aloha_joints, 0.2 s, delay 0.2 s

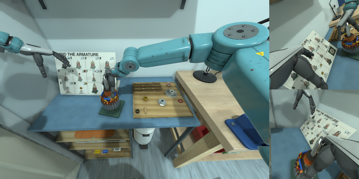R joints 120 19 -112 92 88 -36 62, 556 48 984, -15 33 -93, 91 42 0, 72, tips 15 -12 123, 15 106 124, 6 43 74. L joints 104 34 -63 39 101 -84 -39, 667 290 1067, -5 -14 -99, -68 73 -7, 96, tips 15 12 123, 21 -106 124, 4 -106 125. Torso joints 241. Base. Head -12 42. Camera 177 -17 1302, 73 -15 -67, -21 -98 0
[1.810, 0.586, -1.098, 0.676, 1.766, -1.459, -0.673, 1.00, 0.015, 0.012, 0.123, 0.021, -0.106, 0.124, 0.004, -0.106, 0.125, 2.087, 0.328, -1.947, 1.608, 1.539, -0.628, 1.084, 0.75, 0.015, -0.012, 0.123, 0.015, 0.106, 0.124, 0.006, 0.043, 0.074, 0.241, 0.000, 0.000, 0.000, -0.209, 0.734]

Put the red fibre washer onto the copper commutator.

[1.811, 0.586, -1.098, 0.678, 1.765, -1.458, -0.672, 1.00, 0.015, 0.012, 0.123, 0.021, -0.106, 0.124, 0.004, -0.106, 0.125, 2.108, 0.401, -1.938, 1.668, 1.555, -0.645, 1.056, 0.48, 0.016, 0.006, 0.120, 0.015, 0.089, 0.124, 0.007, 0.043, 0.075, 0.241, 0.000, 0.000, 0.000, -0.209, 0.734]
